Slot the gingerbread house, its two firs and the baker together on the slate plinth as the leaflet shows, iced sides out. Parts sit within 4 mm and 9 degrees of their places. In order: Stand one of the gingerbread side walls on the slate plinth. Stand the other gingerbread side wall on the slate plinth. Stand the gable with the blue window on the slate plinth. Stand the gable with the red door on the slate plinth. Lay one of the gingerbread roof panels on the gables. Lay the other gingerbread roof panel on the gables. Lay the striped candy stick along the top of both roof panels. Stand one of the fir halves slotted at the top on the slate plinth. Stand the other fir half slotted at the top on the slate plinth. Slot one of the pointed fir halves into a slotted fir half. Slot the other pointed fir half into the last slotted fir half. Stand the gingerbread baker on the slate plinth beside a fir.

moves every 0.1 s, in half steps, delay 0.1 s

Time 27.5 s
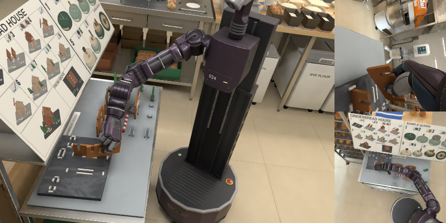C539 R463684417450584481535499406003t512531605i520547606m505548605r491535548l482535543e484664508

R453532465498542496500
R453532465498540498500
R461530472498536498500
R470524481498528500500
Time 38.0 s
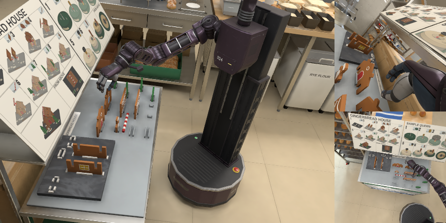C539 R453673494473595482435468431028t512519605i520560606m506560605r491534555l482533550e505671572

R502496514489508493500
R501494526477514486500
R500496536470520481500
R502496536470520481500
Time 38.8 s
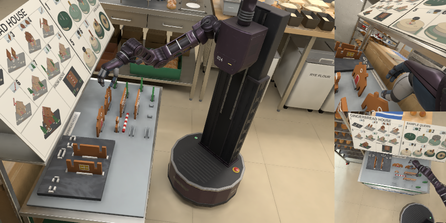C539 R453672503484590460418465454028t512519605i520560606m506560605r491534555l482533550e508678580

R500502538472520479500
R500504538472520479500
R500506538470518479500
R500508536470518479500
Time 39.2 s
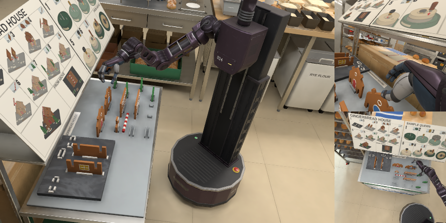C539 R453673510490583445409470471028t512519605i520560606m506560605r491534555l482533550e512684584

R500512536470518479500
R500514534470516479500
R501520532470516477500
R501524530470516477500
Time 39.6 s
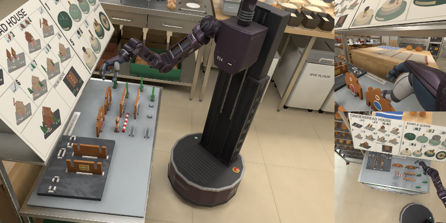C539 R453674516494571430403480488028t512519605i520560606m506560605r491534555l482533550e517689588

R503532525470514477500
R506538517470514479500
R507534509476512483500
R508526503483508486500
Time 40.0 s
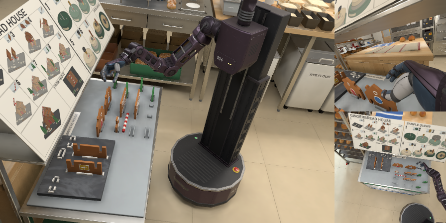C539 R453680521496557418400494500028t512519605i520560606m506560605r491534555l482533550e524695589

R504514500
R502506500496502498500
R502500500
R502498498500500500500
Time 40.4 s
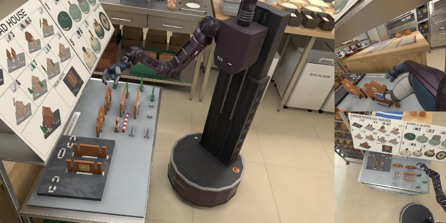C539 R453683521497550414400500504028t512519605i520560606m506560605r491534555l482533550e528698588

R502498498
hold
hold
R501508488t501506500i500494500m500495500
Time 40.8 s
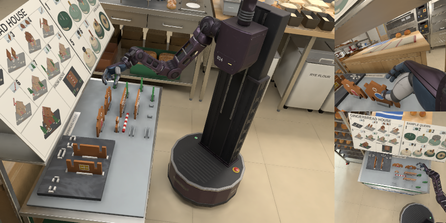C539 R453683521497550413400500504028t512519605i520560606m506560605r491534555l482533550e528698588

R501516474
R501524458t500503499i500497499m500498500
R501526452t500507498i499496499m500498499
R501524458t500501500i499500500m500499500
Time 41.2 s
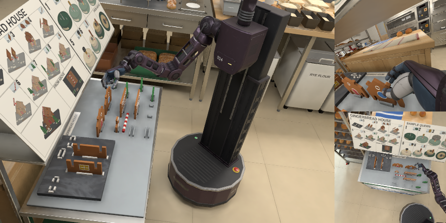C539 R453687515497550414400500504018t513524604i520554605m506556605r491534555l482533550e529698584

R501516470
R502508484
hold
Ri501500500r500499501
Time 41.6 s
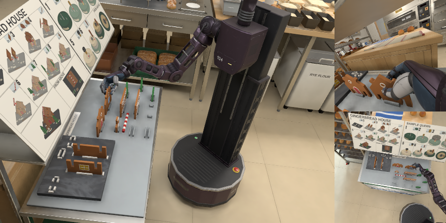C539 R453690511497550414400500504017t513525605i519554606m506555605r491534555l482533550e529698581

Rt500505500i501494500m500495500
hold
Rt500506500i500494500m500495500
Rt500505500i500493500m500495500
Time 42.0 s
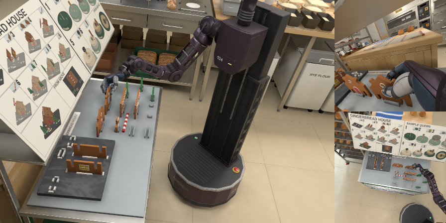C539 R453690511497550414400500504008t513529605i520549606m506550605r492533555l482533550e529698581

Rt500505500i500494500m500495500
Rt500500499i499498499m500495500
Rt500506498i499496498m499499499
Rt501511496i498495498m499498498r500501498l500500499
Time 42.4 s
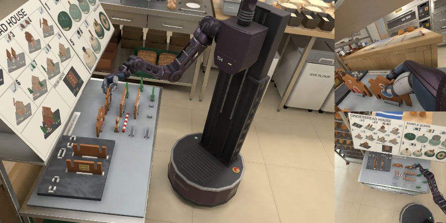C539 R453690511497550414400500504005t513528605i520546606m506547606r492533555l482533550e529698581

Rt501516495i499493498m499496497r500500497l501500498
hold
Rt501513496r500500498l501500498
R502492498i498492497r500500498l501500498
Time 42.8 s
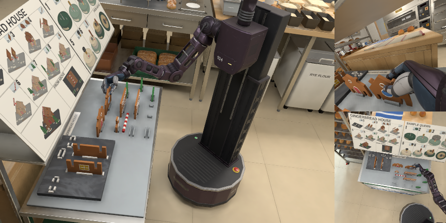C539 R453690511497550414400500504003t513531605i521546606m505547605r492533553l483533548e529698581

R502484498r500500498
R500476498r500500498l500500498
R502474500
R502480500r500500498l500500498
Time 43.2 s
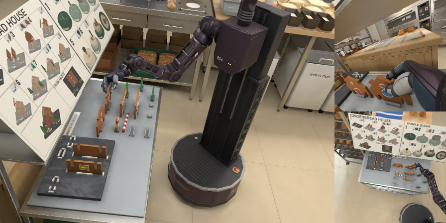C539 R453686511497550414400500504003t512530605i521546606m505547605r492533550l482533546e528697580

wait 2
R502498500r500501499l500501499
hold
R507484493498494498500
R516460482497480492500
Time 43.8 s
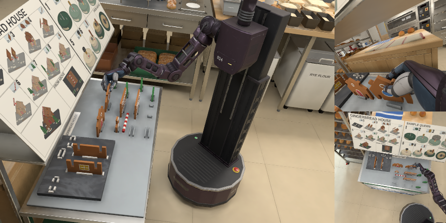C539 R453685511497550414400500504003t512530605i521545606m505547605r492534548l482534544e527697580

R524438460496474485500r500501499l500501499
R531426435498482482500
R538430412500492484500e469456434
R541438398501496490500e472456441
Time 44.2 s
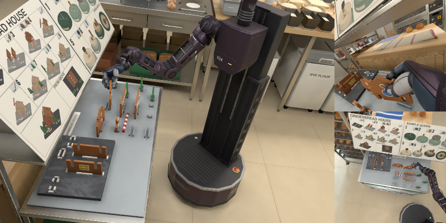C539 R458674502512548413401510491003t512530605i521545606m505547605r492535548l482535543e521690573

R544450394501496494500r499501499e475458451
R548462394500496496500e479458453
R554470393502494498500e480458458
R562478394504494498500e480454462
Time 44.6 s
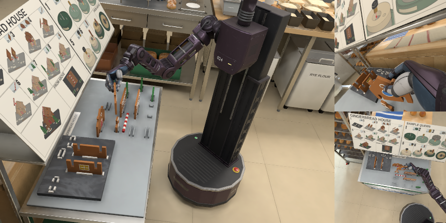C539 R466665481517548414402514489003t512530605i521545606m505547605r491536547l482535543e516681563

R569484399506492501500e480452464
R577490402506494503500e484452464
R565494422504494502500e489460471
R539496458e494478483
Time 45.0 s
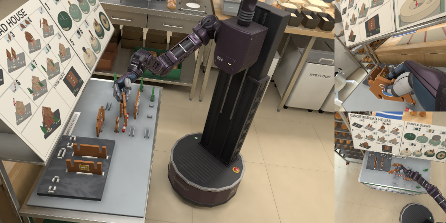C539 R479663462520551417402514485003t512530605i521545606m505547605r491536547l482535543e513672556

hold
hold
R502498502
B501501500
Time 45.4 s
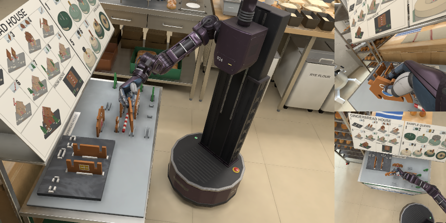C539 R482663459521552417402514484003t512530605i521545606m505547605r491536547l482535543e513671555

B504505496
B511514489
B520525481
B528535474
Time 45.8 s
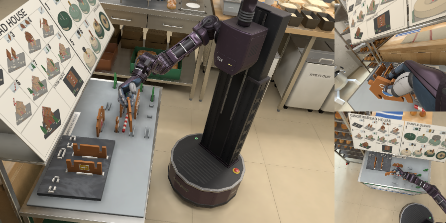C539 R480662458520551416402514486003t512530605i521545606m505547605r491536547l482535543e513672554

B534542468
Rt503513496i497493497 B539548463
B542550461
B542550461
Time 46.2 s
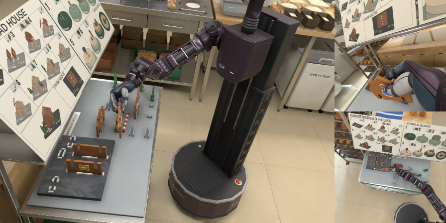C539 R470663446511551415401514496003t512530605i520545606m505547605r491536547l482535543e512672537

B540548463
B537544466
B532538470
B524530477
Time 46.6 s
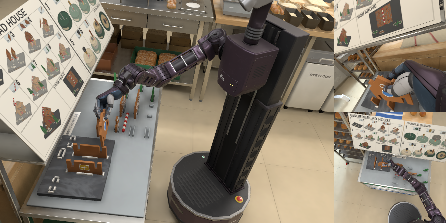C539 R458663436502552414401514506003t512531605i520546606m505547605r491536547l482535543e509672523

B516521485
B508510493
hold
hold
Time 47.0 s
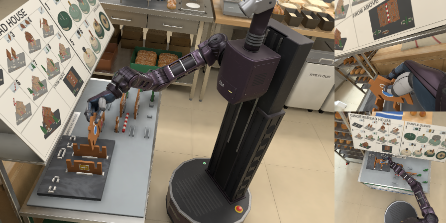C539 R454663432499552414402514510003t512531605i520546606m505547605r491536547l482535543e508672519

hold
hold
hold
hold
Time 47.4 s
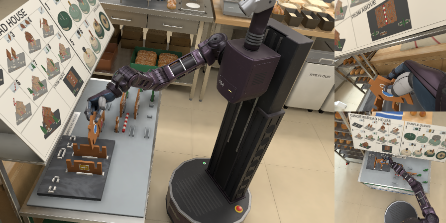C539 R453663433499551414402514510003t512531605i520546606m505547605r491536547l482535543e508672519

hold
hold
hold
R516492482497496508500e498498502
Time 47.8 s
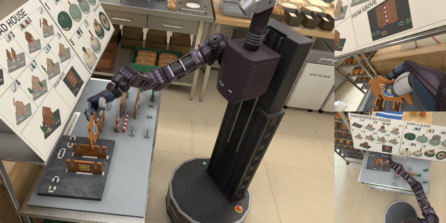C539 R454663433499551414402514510003t512531605i520546606m505547605r491536547l482535543e508672519

R528490463492492515500e498498500
R534504449492492515500e507506491
R526526448493496509500
R516536460t502513495
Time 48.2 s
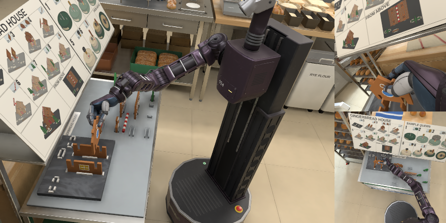C539 R458664425498548412400507505003t512531605i520546606m505547605r491536547l482535543e510672517

R511532473500502502500
R507518489
R505508494500502500500
hold
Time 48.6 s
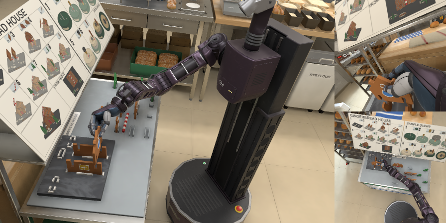C539 R459668421497548412400506506003t512531604i520546606m505547605r491536547l482535543e512674514

hold
hold
hold
R504498500500502502500
R504500502500504502500
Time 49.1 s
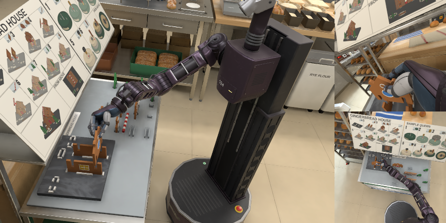C539 R459668421497547412400506507003t512531604i520546606m505547605r491536547l482535543e512674514

R504504500
R502508500
R502510498
R502510500
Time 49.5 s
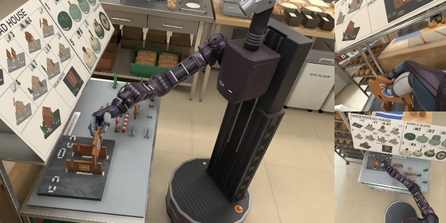C539 R459670422495547412401506508003t512531604i520546606m505547605r491536547l482535543e513676514

R504508500
R504508500
hold
hold
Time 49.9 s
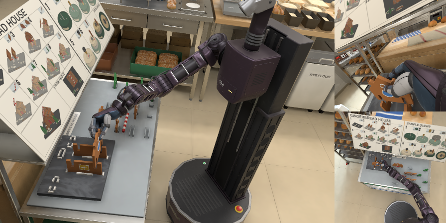C539 R459672422495547412401506508003t512531604i520546606m505547605r491536547l482535543e513676514

hold
R502510498
R502524498500502500500
R502534498
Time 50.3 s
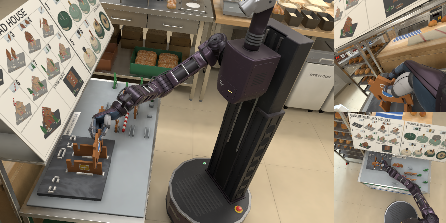C539 R459673422495547412401506508003t512531604i520546606m505547605r491536547l482535543e513677514

R504532500
R504524500
R504514500
hold
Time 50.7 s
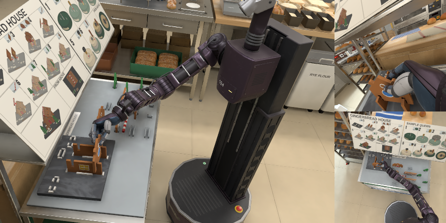C539 R459679422495547412401506509003t512531604i520546606m505547605r491536547l482535543e516680515

hold
Rt501513496i499493498m500494497
hold
hold
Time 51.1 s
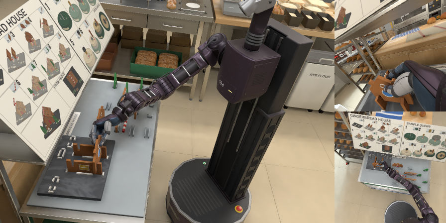C539 R459679422495547412401506509003t512531605i520546606m505547605r491536547l482535543e516680515

R502508498
R504518498
R504526498
R502524500
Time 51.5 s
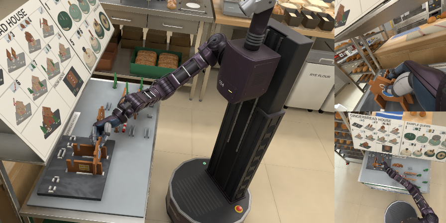C539 R459682421495547412401506509003t512530605i520546606m505547605r491536547l482535543e516680515

R502518500
R502512500
Re498498504
hold
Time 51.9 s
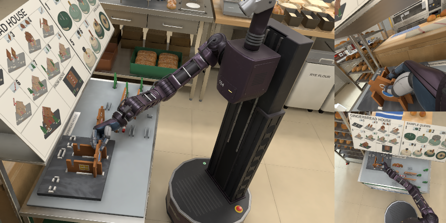C539 R459685421495547412401506509003t512530605i520546606m505547605r491536547l482535543e517682515

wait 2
Rt501507498i499497499m500497499
Rt501500500i500499500m500499500
Rt500498500i500502500m500502500
Rt500496500i500504500m500504500
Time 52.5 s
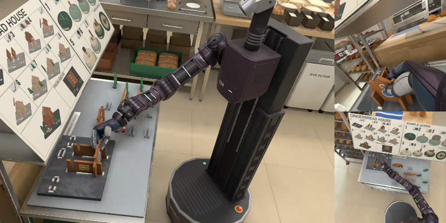C539 R459685421495547412401506509005t512529605i520546606m506548605r491536547l482535543e517681515

Rt500493499i499510499m500509499r500500501l500500501
Rm500507500r501497503l501498502
Rt501497500i500505499m500503500r500498505l500498504
Rr500499503l500499503
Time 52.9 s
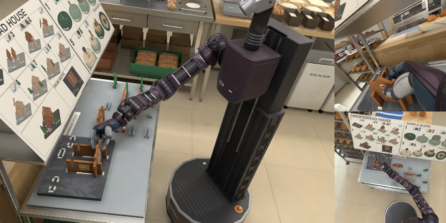C539 R459685422495547412401506509020t512523604i519555606m506555605r492534549l482534544e517681515

R503494506t501501500r500500502l500500502
R504488521t500501500r500501503l500501503
R504480537
R505472551r500500503
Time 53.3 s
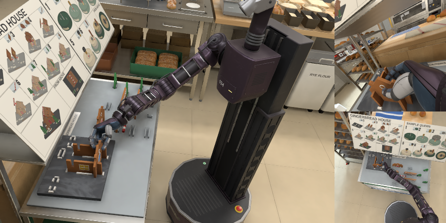C539 R459684423495547412401506509019t513523605i520555605m506555605r492534552l482533547e517682517

R503466545506498505500r500500502
R500466522515494512500
R496468502524488517500r500500501l501499501
R495470493530486521500
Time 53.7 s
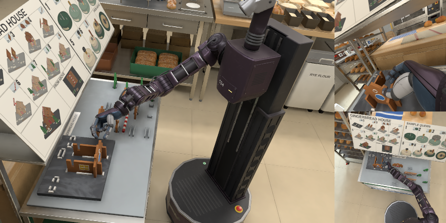C539 R459679431494550414400503508018t513524605i520555605m506555605r492534555l481534549e514681523

R494474497527484525500t500495500i500505500m500505500
R496476504521482530500e476470516
R497478510514482534500t500496500e481480528
R499480514510482535500
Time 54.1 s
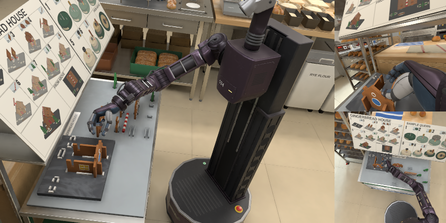C539 R457674431493564424402483495026t512520605i520559605m506559605r492534556l482533550e508674525

R500484516508482537500
R502486518506480537500
R502488522506480537500
R501490524506482537500
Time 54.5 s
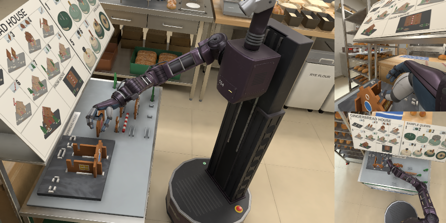C539 R457671434487566426408463484028t512519605i520560605m506559605r492534556l482533550e507673531

R501492526508482537500
R503492528508482537500
R503494530508482537500
R505494533506484537500
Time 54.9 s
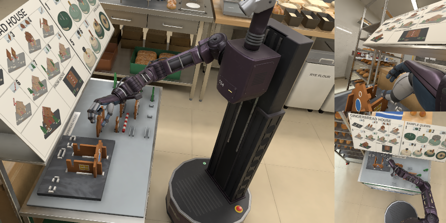C539 R456669440478565428425441469028t512519605i520560605m506559605r492534556l482533550e506672542

R504496535506484537500
R504494537506482539500
R506494537508482537500
R506496537508482537500
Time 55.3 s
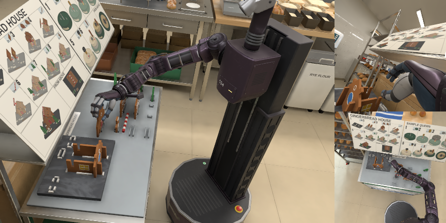C539 R456669446471563428443428460028t512519605i520560605m506559605r492534556l482533550e506671549

R506496537508482537500
R506496539508482537500
R508496541508482537500
R508496541508482537500
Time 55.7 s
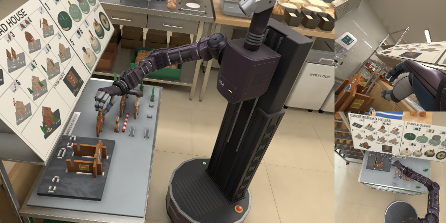C539 R457668454464558427471419450028t512519605i520560605m506559605r492534556l482533550e506666560

R507498543508482537500
R507496543508482537500
R509498545508482537500
R509498545508480535500
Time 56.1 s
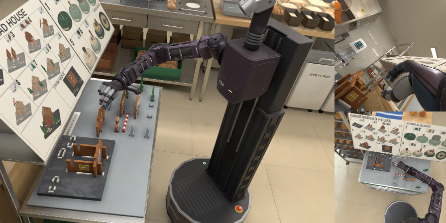C539 R458667462459553426494417444028t512519605i520560605m506559605r492534556l482533550e507663566

R509498545508480535500
R509496547506480537500
R509498547506482537500
R509498549506482537500
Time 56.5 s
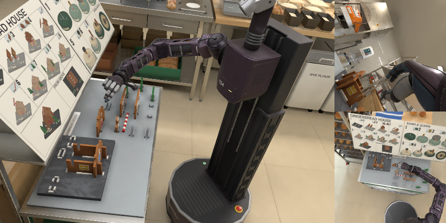C539 R459667471457547423521422441028t512519605i520560605m506559605r492534556l482533550e509660573

R509498549506480537500
R511500549504480537500
R510500539503484528500
R506498521502492516500
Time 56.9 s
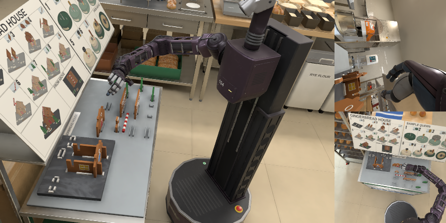C539 R461666480456539419547433443028t512519605i520560605m506559605r492534556l482533550e511658578

hold
hold
R502500498
B500499501
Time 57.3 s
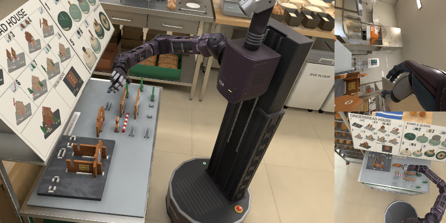C539 R461666483456536418553437444028t512519605i520560605m506559605r492534556l482533550e512657579

B500492509
B499480524
B499466541
B500456553
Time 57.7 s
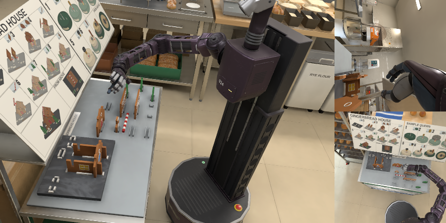C539 R461666481459537417555437445028t512519605i520560605m506559605r492534556l482533550e508657580

B500451558
B500453556
B500460549
B500472534
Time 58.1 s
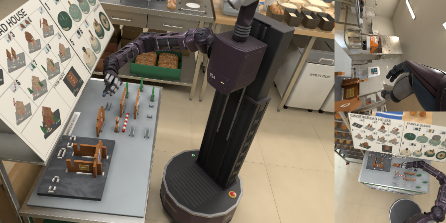C539 R457666476474536410563437456028t512519605i520560605m506559605r492534556l482533550e485657579

B500485518
hold
hold
hold
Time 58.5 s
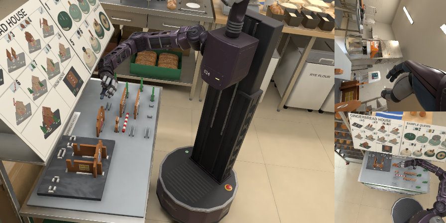C539 R457666473478536409566437459028t512519605i520560605m506559605r492534556l482533550e481657579

hold
hold
hold
hold
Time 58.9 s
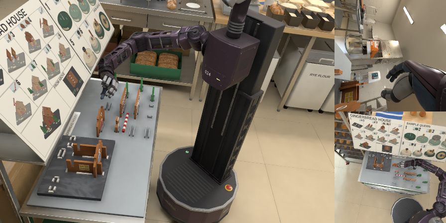C539 R457666473478536409566437459028t512519605i520560605m506559605r492534556l482533550e481657579

R499506514501494512500
R495516530499486526500
R490522539498482534500
R492524539498482534500
